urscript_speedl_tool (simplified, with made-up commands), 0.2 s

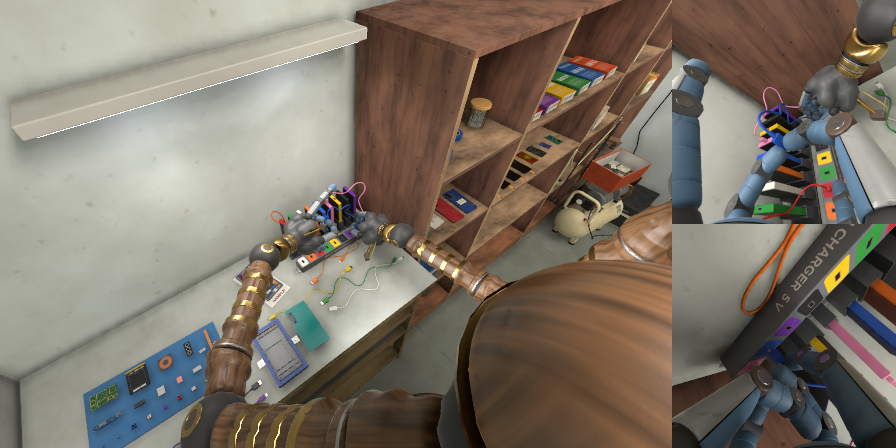R 61 953 861, -48 55 68, -27 -83 48, 0, tips 0 33 117, 10 3 176, 1 -8 152, -10 3 176. L -51 761 712, 56 32 77, 81 0 -59, 2, tips 0 12 163, 119 0 176, 0 -9 160, -117 0 177. Base. Camera 1020, -2 74 67, 100 3 0

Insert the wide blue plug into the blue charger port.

right: speedl(in_tool([-0.003, -0.028, 0.011, 0.00, 0.00, 0.00]), a=5)
right: rq_move(255)
right: set_thumb([0.000, 0.000, 0.000])
right: set_index([0.000, 0.000, 0.000])
right: set_middle([0.000, 0.000, 0.000])
right: set_ring([0.000, 0.000, 0.000])
left: speedl(in_tool([0.000, 0.000, 0.000, 0.00, 0.00, 0.00]), a=5)
left: rq_move(255)
left: set_thumb([0.000, 0.000, 0.000])
left: set_index([0.000, 0.000, 0.000])
left: set_middle([0.000, 0.000, 0.000])
left: set_ring([0.000, 0.000, 0.000])
set_base([0.000, 0.000, 0.00])
